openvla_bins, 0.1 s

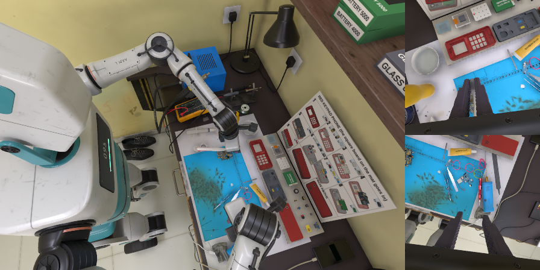R 99 283 629, -2 45 90, 42 82 -40, 45. L 147 58 897, 29 42 86, 4 89 -45, 11. Base. Camera 898, 2 -45 -89

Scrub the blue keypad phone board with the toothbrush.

128 128 128 128 128 128 91 142 117 133 127 117 112 0 128 128 128
